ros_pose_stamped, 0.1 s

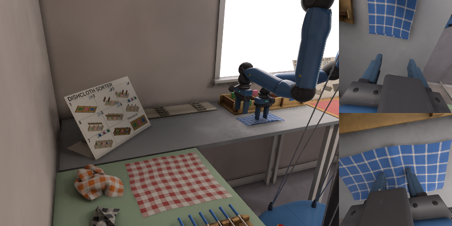R 403 124 16, 0 0 -100, 3 -100 0, 48. L 372 293 97, 0 0 -100, -100 0 0, 61. Base. Camera -765 1124 629, 87 -32 -38, -34 -94 0
right_pose: {position: {x: 0.4034, y: 0.1239, z: 0.0158}, orientation: {x: 1.000, y: 0.014, z: 0.002, w: 0.002}}
right_gripper: {position: 0.0477}
left_pose: {position: {x: 0.3719, y: 0.2925, z: 0.0966}, orientation: {x: -0.706, y: 0.708, z: 0.001, w: 0.001}}
left_gripper: {position: 0.0611}
base: {forward: 0.0000, left: 0.0000, turn_left: 0.000}

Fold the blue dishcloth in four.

right_pose: {position: {x: 0.4029, y: 0.1253, z: 0.0205}, orientation: {x: 1.000, y: 0.014, z: 0.002, w: 0.001}}
left_pose: {position: {x: 0.3718, y: 0.2925, z: 0.0966}, orientation: {x: -0.706, y: 0.708, z: 0.000, w: 0.001}}
base: {forward: 0.0000, left: -0.0002, turn_left: 0.000}
